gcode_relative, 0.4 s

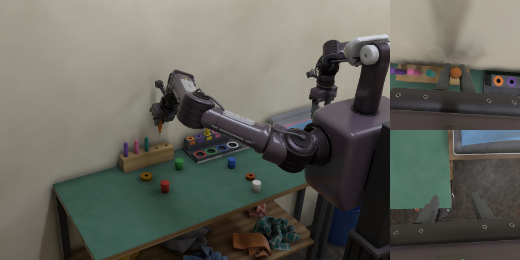R 469 -249 192, 0 0 -100, 12 -99 0, 60. L 712 352 172, 57 3 -82, 5 -100 0, 16. Base. Camera -765 1017 1038, 76 -43 -49, -47 -88 4

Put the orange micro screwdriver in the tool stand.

T1 G91 G1 X-0.1 Y-0.3 Z0.0
T2 G91 G1 X1.2 Y-80.0 Z3.3 A0.0 B0.0 C0.0 S0.0
